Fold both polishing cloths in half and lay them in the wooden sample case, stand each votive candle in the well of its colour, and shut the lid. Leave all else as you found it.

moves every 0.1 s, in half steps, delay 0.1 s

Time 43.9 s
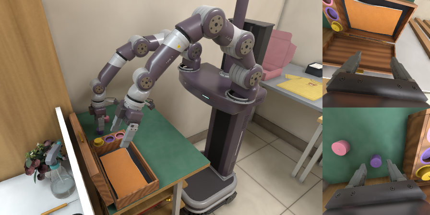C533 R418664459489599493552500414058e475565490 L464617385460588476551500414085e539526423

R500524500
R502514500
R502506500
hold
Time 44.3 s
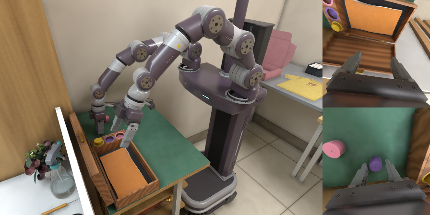C533 R418669458488599493552500414050e474571489 L464617385460588476551500414085e539526423

hold
hold
R502502502500500500494
R504504503500500500460
R504504503500500500460
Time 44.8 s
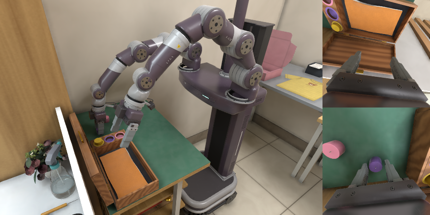C533 R418670458488599493552500414044e474571489 L464617385460588476551500414085e539526423

R502502502500500500490
R502502502500500500490
R502498502500500500490
R502482500
R502462500
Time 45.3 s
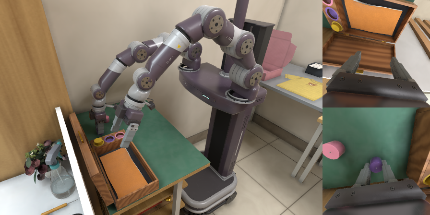C533 R418670459488599493552500414034e474571489 L464617385460588476551500414085e539526423

R505432497
R510412492
R521410475
R536424455
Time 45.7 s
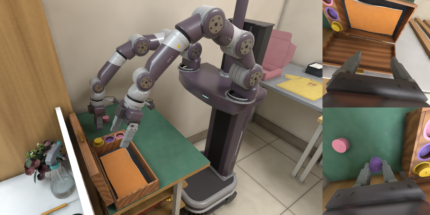C533 R419658458488599493552500414034e476561490 L464617385460588476551500414085e539526423

R549454437
R560478425
R562496423
R559500427
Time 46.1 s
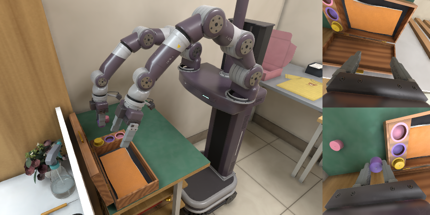C533 R428648446488599493552501414034e483553484 L464617385460588476551500414085e539526423

R548502443
R535502459
R518506479
R505510493
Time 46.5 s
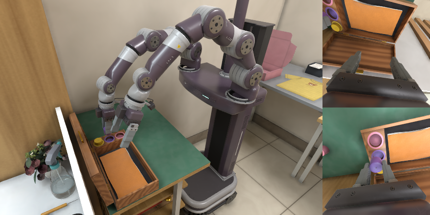C533 R438648433488599493552501414034e488554477 L464617384460588476551500414085e539526423

R502508500
R502502502
hold
R502498502
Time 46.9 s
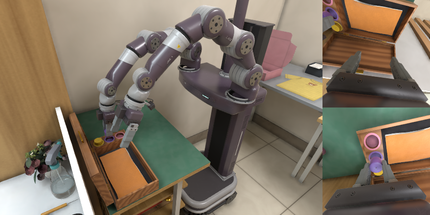C533 R438650432488599493552500414034e488556476 L464617385460588476551500414085e539526423

hold
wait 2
R500514502
R500528502
R502532502
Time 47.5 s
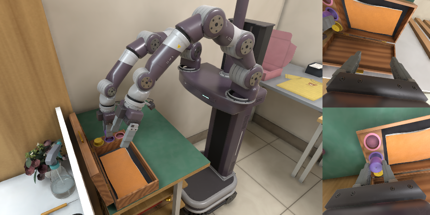C533 R438652432488599493552500414034e488556476 L464617385460588476551500414085e539526423

R500526500
R502524500
R502522502
R502512502
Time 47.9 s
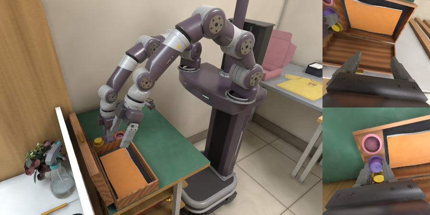C533 R438658432488599493552500414034e487561475 L464617385460588476551500414085e539526423

hold
hold
R502498500500500500514
R502496500
hold
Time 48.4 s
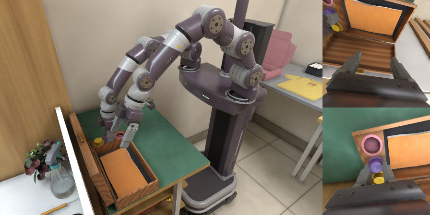C533 R438659432488599493552500414034e487563475 L464617385460588476551500414085e539526423

hold
hold
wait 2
R502478502
R498460510
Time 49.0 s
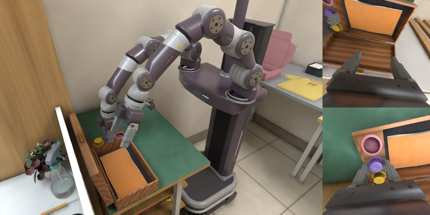C533 R438659432488599493552500414048e487562475 L464617385460588476551500414085e539526423

R493456539
R488468571500500500504
R482484592
R480498602
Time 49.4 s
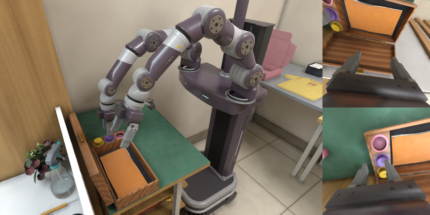C533 R437652439488599493552500414052e487554479 L464617384460588476551500414085e539526423

R480506604
R480506606500500500504
R480506606e475480552 Le498504500
R482506604
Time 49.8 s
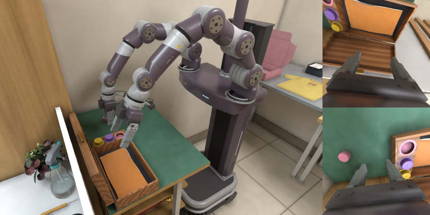C533 R433652458488599493552500414056e483548491 L464617385460588476551500414085e539526423

R480506604
R481506596502502500504
R486506579
R491504555
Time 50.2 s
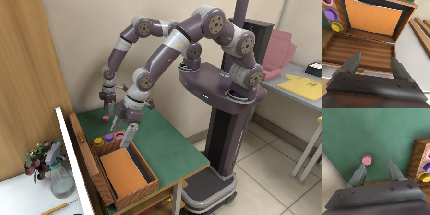C533 R428654479488599492552500414060e478545502 L464617385460588476551500414085e539526423

R495506530
R500508510
R502508502
hold
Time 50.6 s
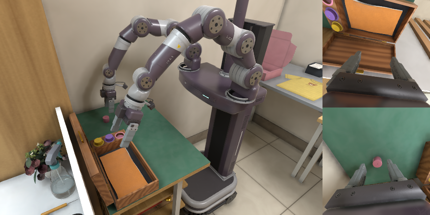C533 R426656489488599493551500414060e477546507 L464617385460588476551500414085e539526423

hold
hold
R491508492
R480520486
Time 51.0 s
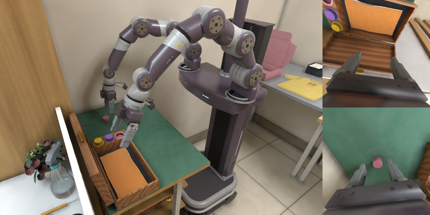C533 R426656490488599493551500414060e476546506 L464617385460588476551500414085e539526423

R473534481
R472542483
R482544489
R493538495500498502490
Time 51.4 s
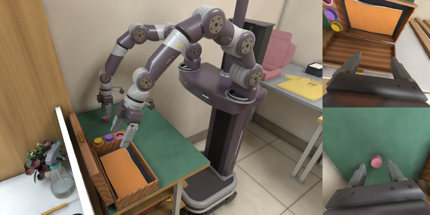C533 R421663486488599493551500414060e473555504 L464617385460588476551500414085e539526423

R500524498
R502512500
R502506500
hold
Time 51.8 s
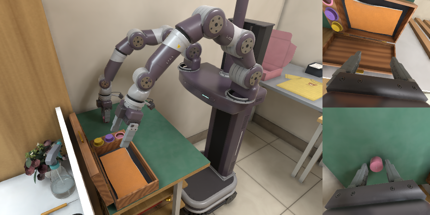C533 R420669486488599493552501414050e471560504 L464617385460588476551500414085e539526423

hold
hold
R502498500500500500460
R502498500500500500460
R502498500500500500460
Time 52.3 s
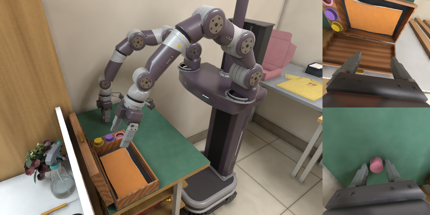C533 R420670486488599493552501414046e471561504 L464617385460588476551500414085e539526423

R502498500500502500490
R502488500500500500490
R502470500500500500490
R502444498
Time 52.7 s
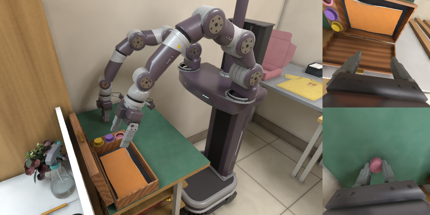C533 R420670486488599493551500414034e471561504 L464617385460588476551500414085e539526423

R505420495
R513410482
R527418462
R541440440
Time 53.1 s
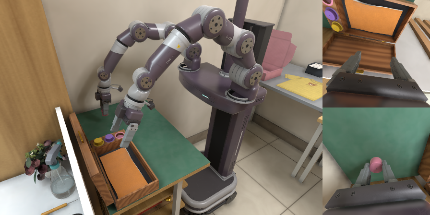C533 R421655484487599493551501414034e475549504 L464617385460588476551500414085e539526423

R552466424
R557488416
R557498414
R560502413
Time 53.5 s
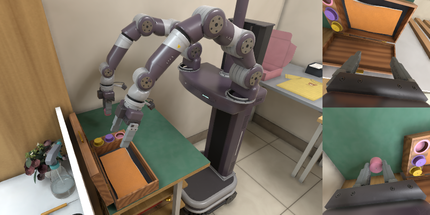C533 R430647469488599494551501414034e482542496 L464617385460588476551500414085e539526423

R557502414
R557502416
R555502418
R549500429
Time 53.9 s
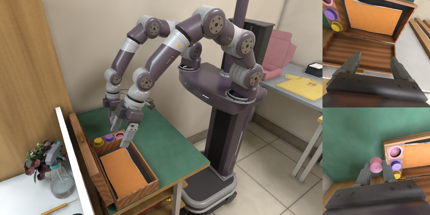C533 R442648451488599494551501414034e489543485 L464617385460588476551500414085e539526423

R538500444
R524502466
R510508488
R502510498
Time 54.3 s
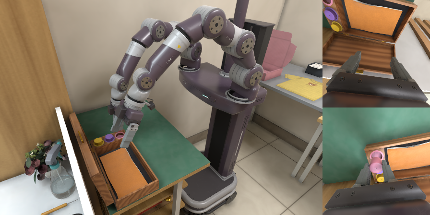C533 R450648439488599493551501414034e493544478 L464617384460588476551500414085e539526423

R500506502
hold
hold
hold
hold
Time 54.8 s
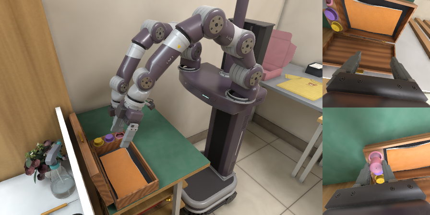C533 R450650439488599493551500414034e493545478 L464617385460588476551500414085e539526423

R502498502
hold
R502498502
R502498502
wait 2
R502514502
R502530502
R502534502
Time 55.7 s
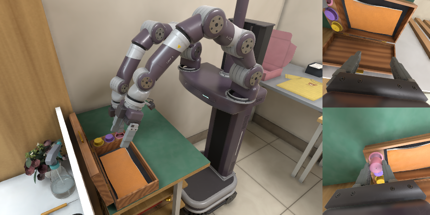C533 R450652439488599493551500414034e493546478 L464617385460588476551500414085e539526423

R500528500
R502524500
R502520500
R502512502
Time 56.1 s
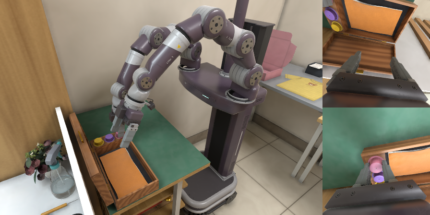C533 R450658439488599493551500414034e491551477 L464617385460588476551500414085e539526423

hold
hold
hold
R502498500500500500514
R502496500
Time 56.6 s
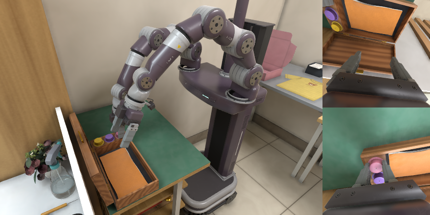C533 R450660439488599493551500414034e491552476 L464617385460588476551500414085e539526423

hold
hold
hold
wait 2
R502480502 L487494506
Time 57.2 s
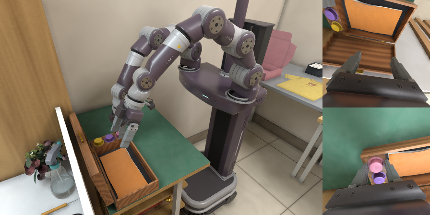C533 R450659439488599493551500414048e491552476 L464617385460588476551500414085e539526423

R501462506 L470488511
R504442523 L448482517
R507432542 L433478521
R511436565 L423474523
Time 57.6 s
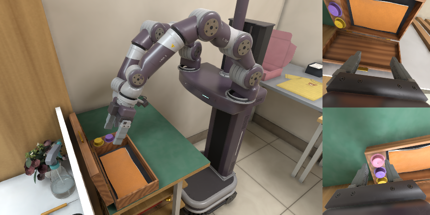C533 R450651441488599493551500414048e493546479 L456615387460588476552500414085e536528424

R512446581 L425474522
R513454590 L440480518
R514456584 L459486513
R513466567 L481490507
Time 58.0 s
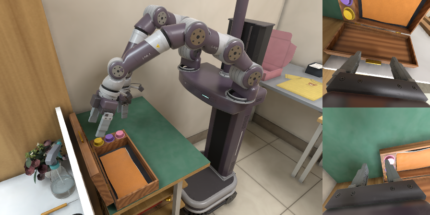C533 R452640458488599492551500414048e496532489 L442611391460588476552500414085e528536425

R510476546
R506486525
L502500500
R502498502
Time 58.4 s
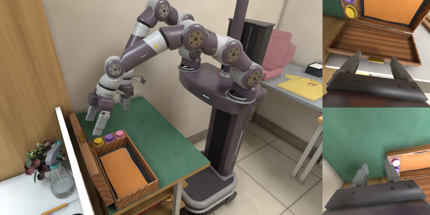C533 R454636466488599493551500414048e498526496 L440610391460588476552500414085e526537426

hold
hold
hold
L488502488500500500496
L474506475500500500491
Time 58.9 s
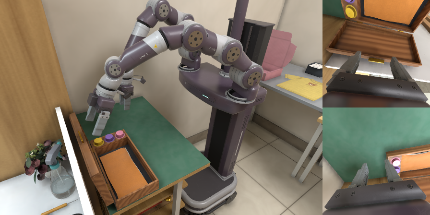C533 R454636466488599493551500414048e498526496 L440610391460588476552500414085e526537426

L463512467
L461514469500502500496
L472516477
L482514487500500502500
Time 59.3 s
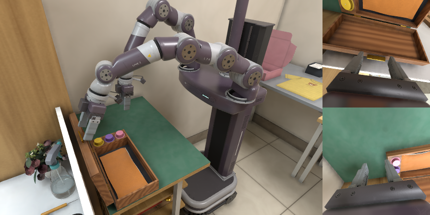C533 R454636466488599493551500414048e498526496 L434612386460589476552500414072e521549422

L493508495
hold
hold
L502500500500500500487
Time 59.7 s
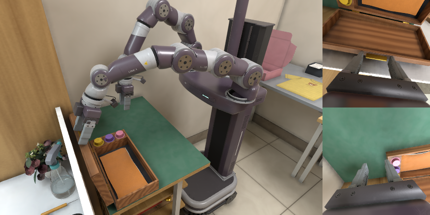C533 R454636466488599493551500414048e498526496 L431615383460588476551500414072e518555421

hold
hold
L502500502502500502497
hold
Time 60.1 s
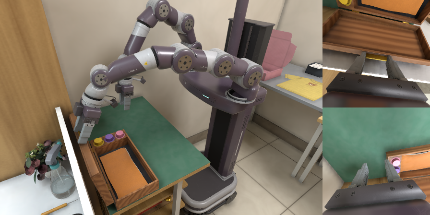C533 R454636466488599493551500414048e498526496 L431615383460588475551499414060e518555421

hold
L520500512500500500508
L541500523
L565504537
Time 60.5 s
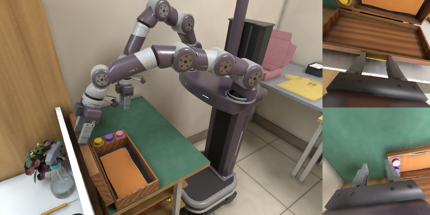C533 R454636466488599493551500414048e498526496 L431614384459588475551500414060e519552421

L578514544503500496507
L581524546505500495500
L582530544506500491490
L582536544509498485500
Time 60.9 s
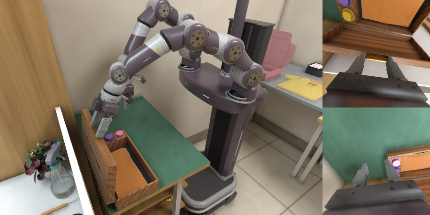C533 R454636466488599493551500414048e498526496 L445615392459588476551500414060e528536426

L582542544514498480500
L580548542516498478500
L574552539514500478500
L571560537514500480500
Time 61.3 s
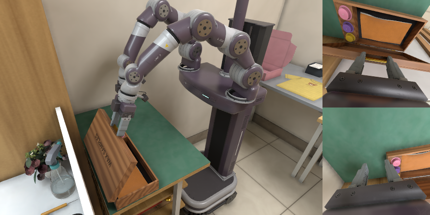C533 R454636466488599493551500414048e498526496 L461622402469593481551500414060e534529429

L563570533511500484500
L554576526508500489500
L545580522508500491500
L536582516505500493500
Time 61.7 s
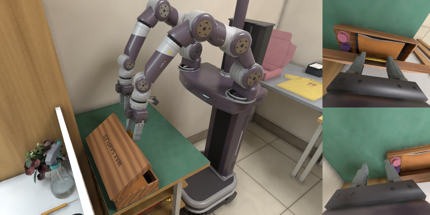C533 R454636466488599493551500414048e498526496 L472634409478597486551499414060e533531430

L529578511503500494500
L519566507503498494500
L513552504
L508540501503498496500
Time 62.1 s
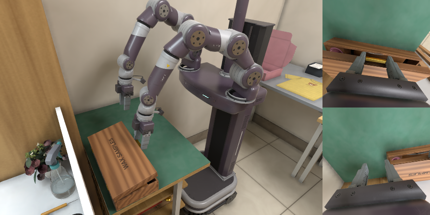C533 R454636466488599493551500414048e498526496 L479652413483598490551500414060e529539429

L506534501
R502498500 L504522499
L504508499
hold
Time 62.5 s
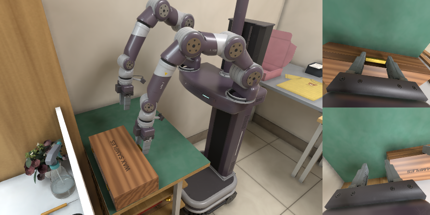C533 R454636466488599493551500414048e498526496 L480658413484598491551500414060e526544429

hold
L504506499500498498515
L506506499
L502500500
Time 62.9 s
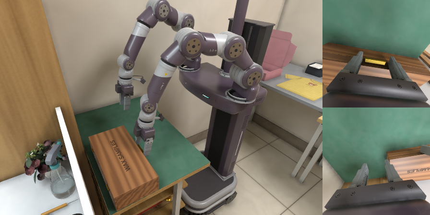C533 R454636466488599493551500414048e498526496 L481659413485598491551500414075e526544429

hold
hold
L502498500
hold
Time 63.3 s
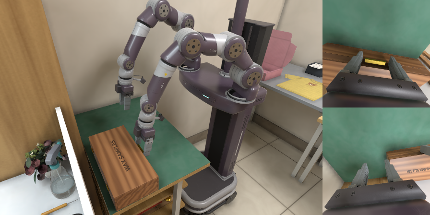C533 R454636466488599493551500414048e498526496 L481659413485598491551500414075e526544429

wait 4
L500498502
hold
hold
hold
L515486507
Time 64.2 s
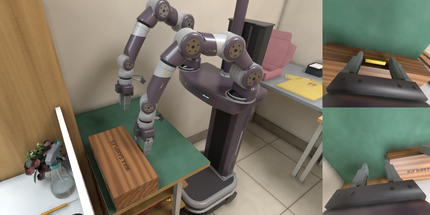C533 R454636466488599493551500414048e498526496 L480659413485598491552500414075e526544429

L528470515
L541450523
L552434529
L555426532
